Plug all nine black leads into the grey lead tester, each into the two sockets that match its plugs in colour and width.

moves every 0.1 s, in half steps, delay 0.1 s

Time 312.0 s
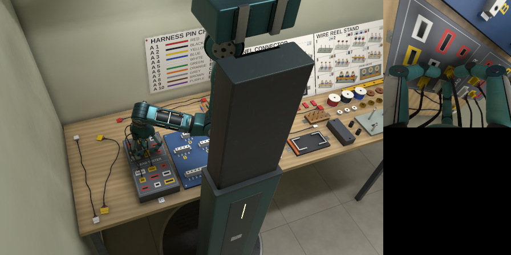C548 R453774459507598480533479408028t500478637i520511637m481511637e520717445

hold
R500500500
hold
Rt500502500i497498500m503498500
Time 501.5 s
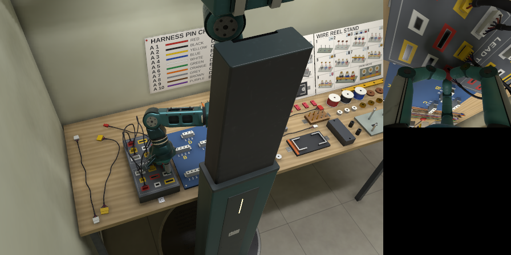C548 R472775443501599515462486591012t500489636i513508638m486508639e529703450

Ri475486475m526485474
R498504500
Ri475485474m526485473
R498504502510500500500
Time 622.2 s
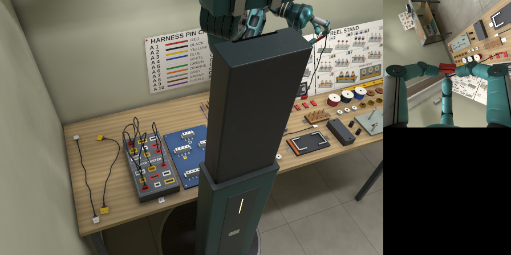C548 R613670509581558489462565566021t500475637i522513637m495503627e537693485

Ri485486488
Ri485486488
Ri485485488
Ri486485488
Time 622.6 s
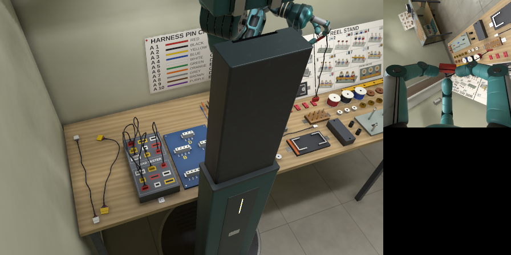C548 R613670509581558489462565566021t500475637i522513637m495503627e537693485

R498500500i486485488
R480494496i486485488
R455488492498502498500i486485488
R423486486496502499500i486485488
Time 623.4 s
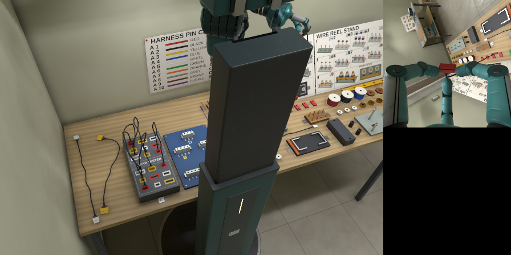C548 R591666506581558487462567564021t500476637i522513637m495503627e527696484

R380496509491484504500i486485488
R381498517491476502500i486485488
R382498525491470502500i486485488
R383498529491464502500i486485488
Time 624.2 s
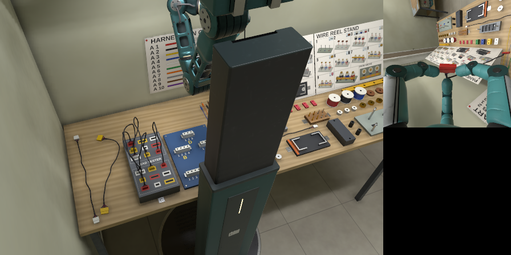C548 R540665515580558516441572536021t500476637i522513637m495503627e502697478

R385508526502442502500i486485488
R384512521499440504500i486485488
R383516517497442504500i486485488
R382518511493444505500i486485488
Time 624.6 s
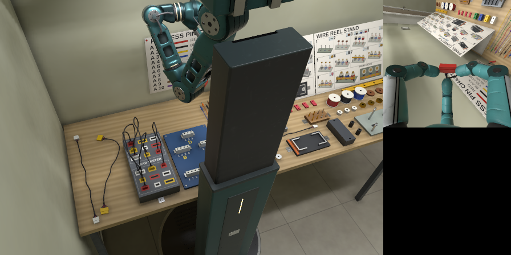C548 R514667522566559547430571508021t500476637i522513637m495503627e494698470

R383520505489446506500i486485488
R384520499488446508500i486485488
R383520493488446510500i486485488
R383520485488444512500i486485488
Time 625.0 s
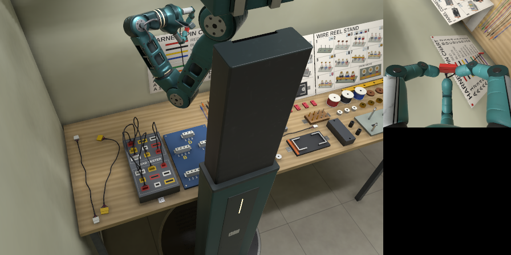C548 R489671524540565565431568475021t500476637i522513637m495503627e490698464

R384520479485444514500i486485488
R387520473485444516500i486485488
R390524470481444517500i486485487
R392530466475442516500i486484487
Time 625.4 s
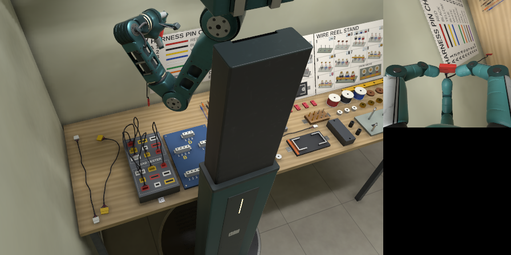C548 R463676519507574567443558442021t500476637i522513637m495503627e486697459

R397536463469440513500i486484487
R416556468464442506500i486484487
R439578477460448499500i486484487
R479596494457462492500i486484487
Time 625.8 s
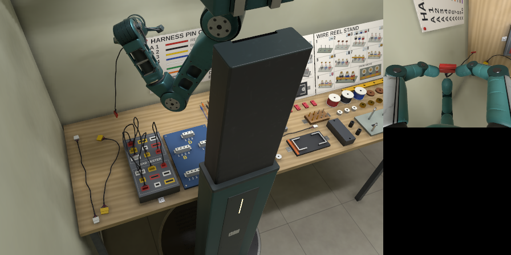C548 R441685511476586546470538413021t500476637i522513637m495503627e485697459

R516604511457478488500i486484487
R544604524462490487500i486484487
R564598530468496488500i486484487
R574592530474498489500i486484487
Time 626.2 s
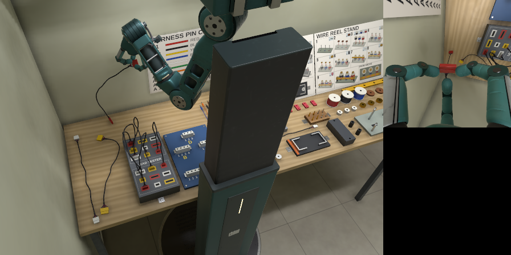C548 R442707512478597513489511401021t500476637i522513637m495503627e494699463

R578588531479500492500i486484487
R580586529485500495500i486484487
R580588529491500496500i486484487
R577590526496500497500i486484487
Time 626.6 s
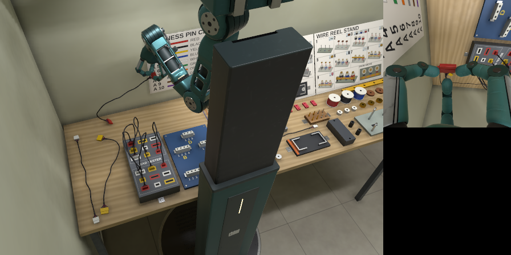C548 R459727518484599496491494401021t500476637i522513637m495503627e506702462

R575592524498500500500i486484487
R571594523i486484487
R569596523i486484487
R565598520502498500500i486484487
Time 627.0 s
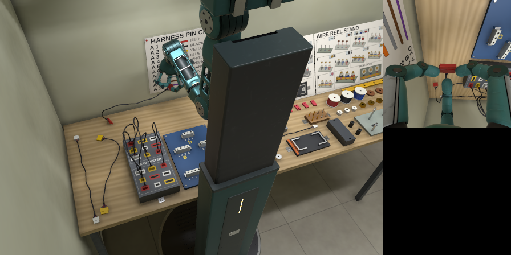C548 R475747523484598492491491401021t500476637i522513637m495503627e515703455

R566600518500498502500i486484487
R566600518499502504500i487484487
R565598520499504508500i487484487
R556580516501506508500t500513492i487484488
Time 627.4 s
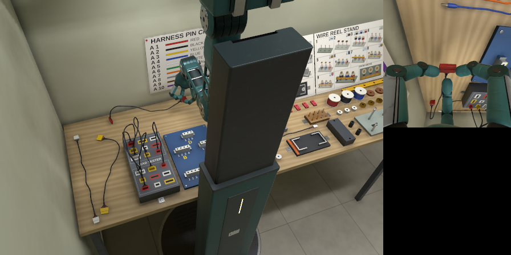C548 R489769527482598490491489401021t500476637i522513637m495503627e517703452

R546558513501508508500i487484488
R527532507501506504500i487484488
R509510504i487484488
Ri487484488
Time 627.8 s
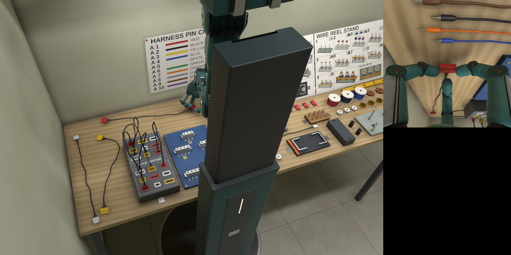C548 R499782530475596491487487402021t500476637i522513637m495503627e517703455

Ri487484488
R500500500i487484488
R500508500i487484488
R500518500i487484488
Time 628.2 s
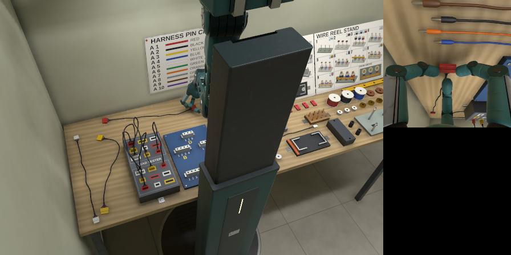C548 R499783530476597491487488402021t500476637i522513637m495503627e517703455

R500518502i487484488
R500514500i487484488
Ri487484488
R500502500t500513491i487484487
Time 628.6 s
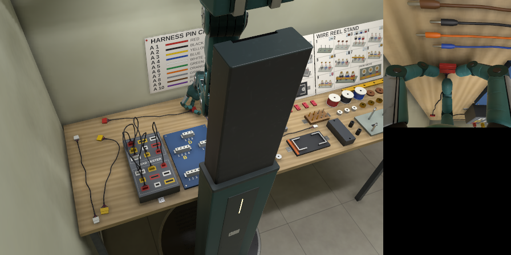C548 R499786530476597491487488402021t500476637i522513637m495503627e517703457

Ri487484487
Ri487484488
Rt500511494i488486490
Rt500505497i495494496
Rt500499500i500500501
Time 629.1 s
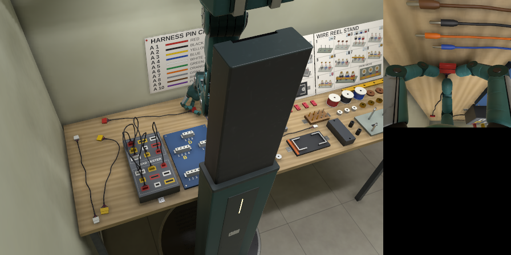C548 R499786530476597491487488402021t500476637i522513637m495503627e517703457

Ri501501500m499501500
Rt500498500i502501500m498501500
Rt500497500i503502500m496502501
Rt500494499i507504501m485509505
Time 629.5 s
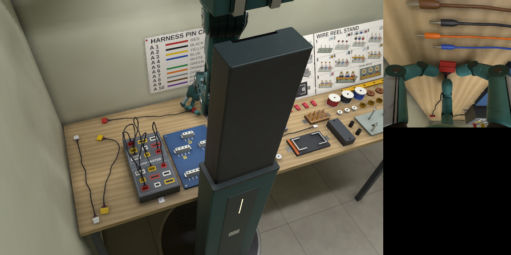C548 R499786530476597491487488402024t500474637i523513637m494504627e517703457

Rt500496499i504502499m484509507
Rt500498500i501501499m486508506
Ri498499499m492504504
hold
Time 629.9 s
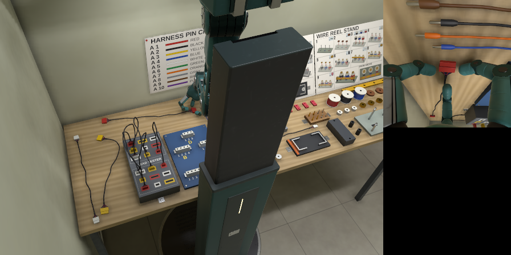C548 R499786530476597491487488402042t500469636i527516637m477513634e517703457

Rt500501500m498501501
hold
hold
R500490500
R500478500
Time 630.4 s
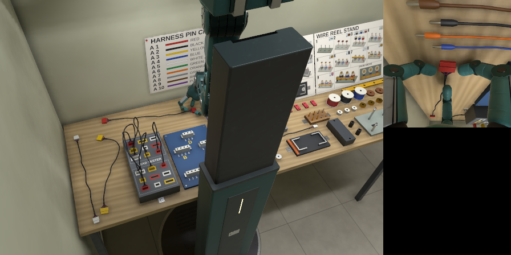C548 R499786530476597491487488402043t500470637i526515637m475515636e517703457

R500466498
R497464495496502499500
R488488479481512494500
R481516462466522486500
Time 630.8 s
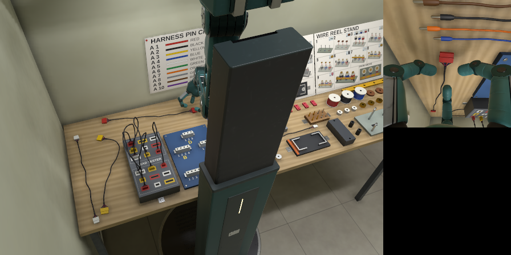C548 R499780529476597489485485402043t500470637i526515637m475515636e517703454

R481524460464532477500
R486518467469538470500
R490508476480542464500
R495502485489544459500
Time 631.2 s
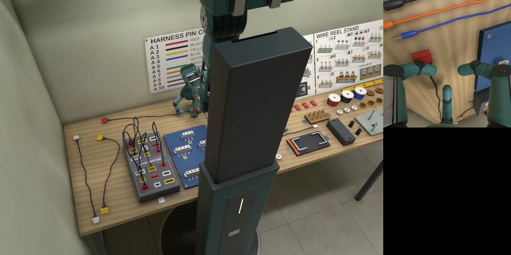C548 R495784520489595470457468415043t500470637i526515637m475515636e514703462

R499494496501542460500
R501488506512540459500
R501484514520538459500
R500478520528534460500
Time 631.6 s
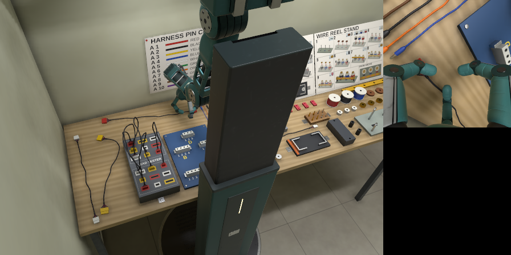C548 R496782520509596474426489434043t500470637i526515637m475515636e508701468

R500470524533530463500
R499464528539528464500
R494458531545524468500
R492454531546518470500
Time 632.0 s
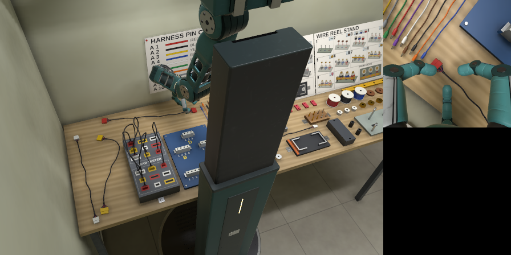C548 R497775526532595496415527455043t500470637i526515637m475515636e501699472

R491460527539512477500
R492470519527508485500
R496482511514504492500
hold
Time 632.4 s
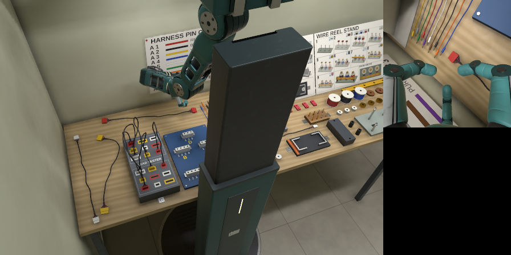C548 R495767532547587516418549472043t500470637i526515637m475515636e495697474

R500500500500500500500
hold
R500502500
R500510500e500512500
R500526500e500528498
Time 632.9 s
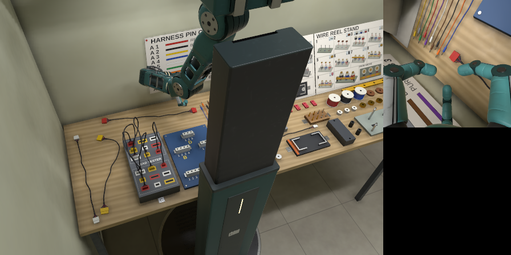C548 R495767532547587516418550472043t500470637i526515637m475515636e494697474

R500536500e500540498
R500536500e500540498
R500528500e500530500
hold
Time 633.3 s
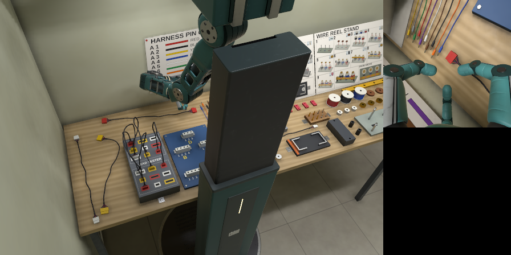C548 R495774532547587516418550472043t500470637i526515637m475515636e494704474

hold
hold
hold
R504504501
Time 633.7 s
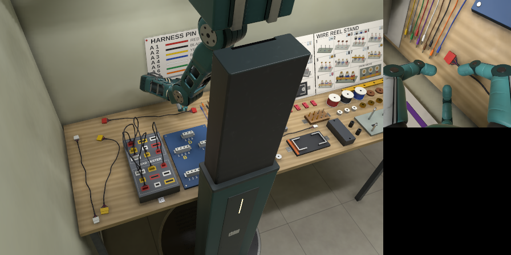C548 R495775532547587516418550472043t500470637i526515637m475515636e494705474

R518518499500504500500
R533532498500508500500
R535536500500508500500
R529532499500508500500
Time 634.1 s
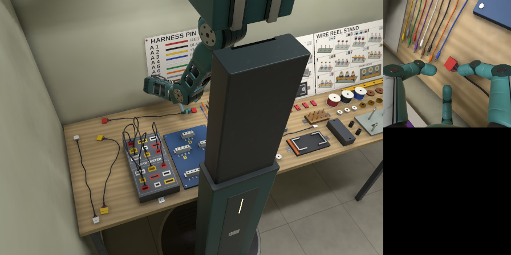C548 R500780532548587514417550475043t500470637i526515637m475515636e495705475

R522528500500506500500
R516522501
R508516499
R502512498
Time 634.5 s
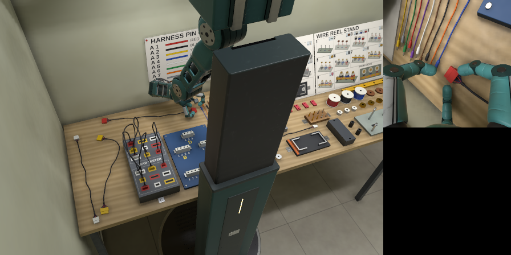C548 R504786532548587513416550478043t500470637i526515637m475515636e494704479

R500506500
R500504502
hold
R500502500
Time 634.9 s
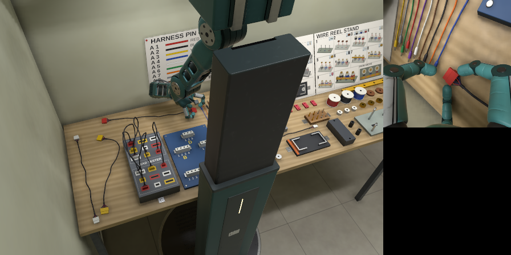C548 R505787532548587513416550478042t500470637i525515636m475515636e493702481

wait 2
Rt500506500i496498501m504498501
Rt500512500i491495501m509495501
Rt500511500i490494501m510494501
Rt500509500i498499500m502499500
Rt500499500i497499498m503498498
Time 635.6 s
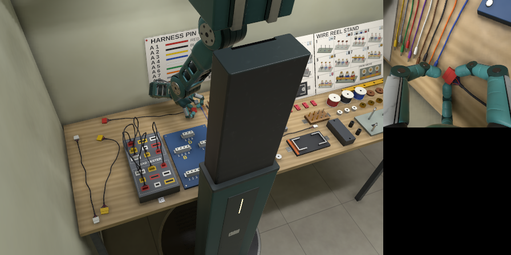C548 R504787532548587513416550478029t500481637i522512638m479512638e493702481

Rt500498497i492496494m508495494
Rt500502495i486492491m515492490
Rt500509492i479488485m521488484
Rt500509494i478487484m522487483
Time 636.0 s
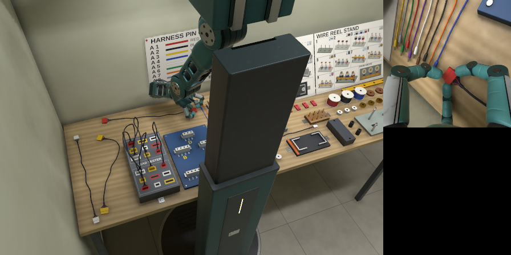C548 R504787532548587513416550478029t500482634i522513637m479512638e493702481

Rt500505497
Rt500501501
hold
hold
hold
hold
Rt500500499
hold
hold
hold
hold
Rt500500501
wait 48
R500490498e497486504
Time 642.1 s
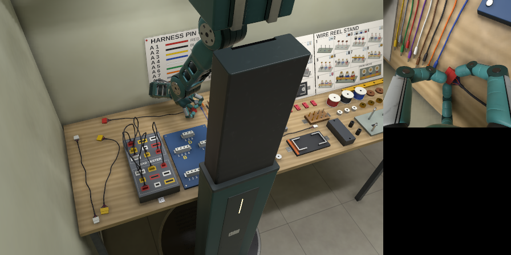C548 R504787532548587513416550478023t500490630i522513637m478512637e493702481

R500474498e497470504
R500462500e497460504
R502462500e500462502
R502472500e500472502
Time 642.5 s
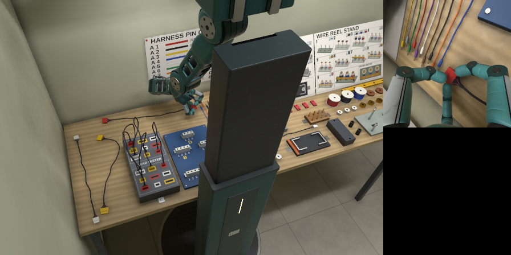C548 R504781532548587513416550478023t500490630i522513637m478512638e492697481

Re500488502
hold
hold
hold
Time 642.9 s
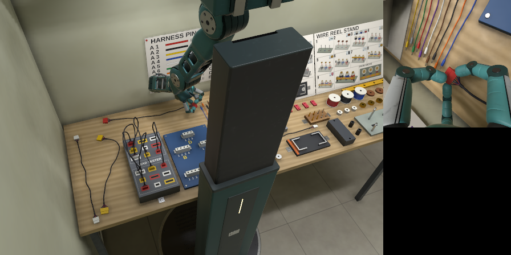C548 R505779532548587513416550478023t500490630i522513637m478512638e492693482

hold
hold
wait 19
R511490506498502502500
R524476515
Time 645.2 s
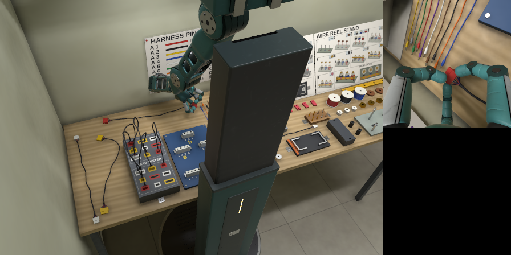C548 R505779532548587513416550478023t500490630i522513637m478512638e492694482

R539462519495500505500
R553448522494498509500
R563438522498496512500
R566432516499494516500
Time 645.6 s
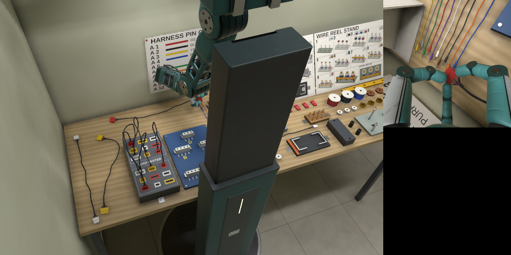C548 R512771535544589509414545477023t500490630i522513637m478512638e502698475

R562436493496496522500
R545446468495496528500
R494472446492498535500
R441498436489498539500
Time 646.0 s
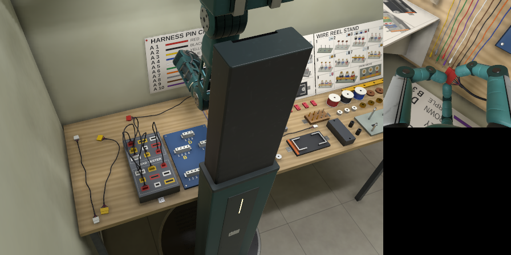C548 R524758534528596508408529473023t500490630i522513637m478512638e513703462

R409512441489500539500
R398518449491506537500
R397518451492512533500
R400518449494516531500
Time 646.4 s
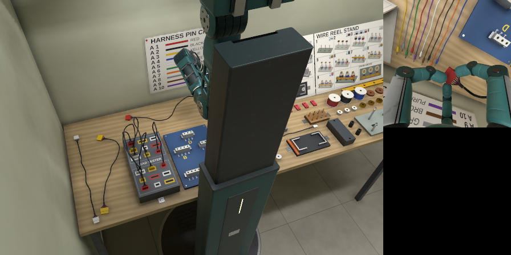C548 R507759521500600501404500472023t500490630i522513637m478512638e515703455

R406518438497522530500
R414520427499528526500
R429520422502532521500
R444520419505534517500
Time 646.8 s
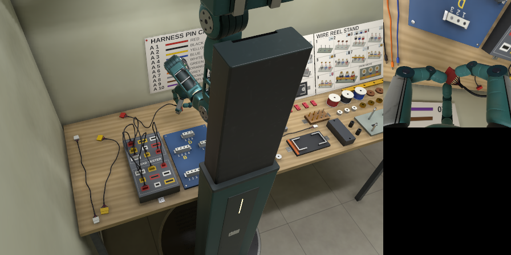C548 R486763508479598501403480487023t500490630i522513637m478512638e517703450

R457520423508532514500
R468520429510530510500
R476518433511530506500
R484518434509528504500
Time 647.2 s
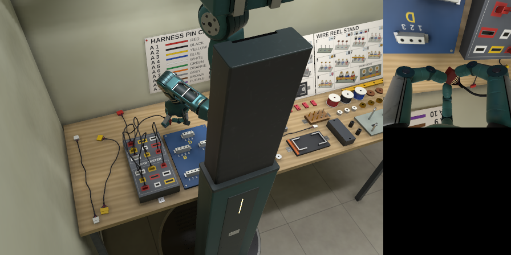C548 R476767491472595513405470508023t500490630i522513637m478512638e526703443

R490514435508528503500
R495510436507528505500
R508504434505530507500
R518498434503532507500t500503499i476486483m524486483
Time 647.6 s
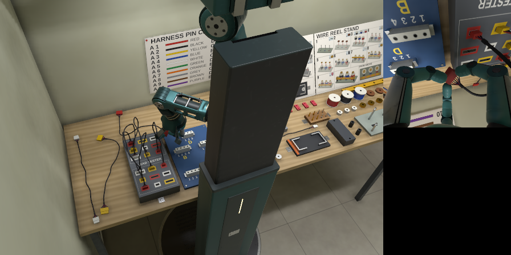C548 R473769477473593526409467526023t500490630i522513637m478512638e534702444

R527492432497534508500
R533490431492538509500
R535490429488540508500m525486482
R536490427485542505500m525486481
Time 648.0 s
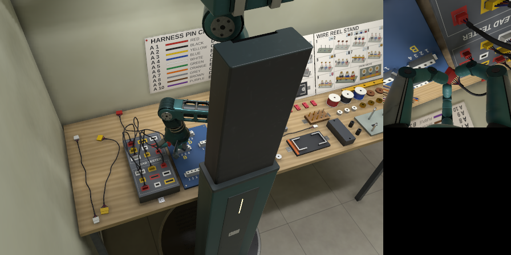C548 R479768463476592532421462548021t500493629i522512638m479512638e544699448

R533494421480542500500
R526496415476542498500i475486481
R509498406477542494500t500501500i474485481m525485481
R490500401477540492500
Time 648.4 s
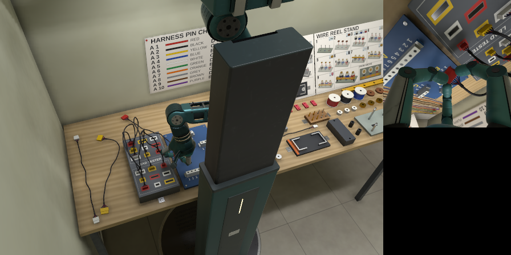C548 R486766446483595526441469575021t500493629i522513638m479512639e549697457

R458504407485534495500t500501500
R428510426496528501500
R408524469513520506500m526485480
R407536507526512511500
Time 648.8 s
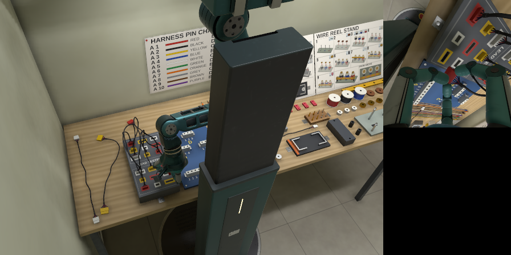C548 R478767427492598520462478590020t500494629i521512639m479512639e535701459

R433532524526506511500
R463522524519502508500
R485512516509500504500t500501500i474485480m527485480
hold
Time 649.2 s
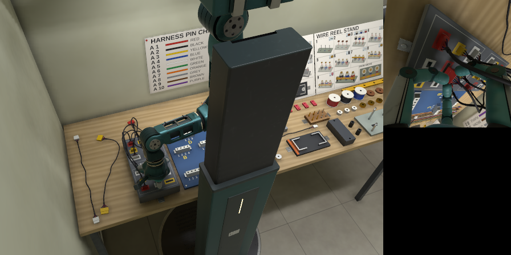C548 R463773430488592537469461587020t500494629i521512639m479512639e523703453

Rt500501500m527485479
Rt500501500i473484479
Rt500501500
Rm527484479
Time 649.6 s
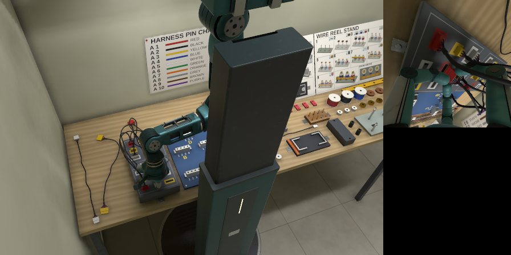C548 R462774431487591539469459586019t500495629i521512639m479512640e523703453

Rt500501500
Rm528484478
Ri472484479
Rt500501500
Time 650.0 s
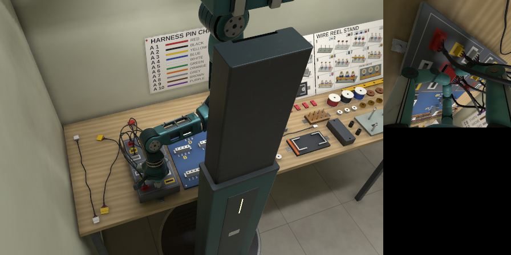C548 R462774431487591538469459586018t500497629i521512640m479512640e523703453

Ri472484478
hold
Ri472484478m528484478
Rt500499501i473484480m527484480
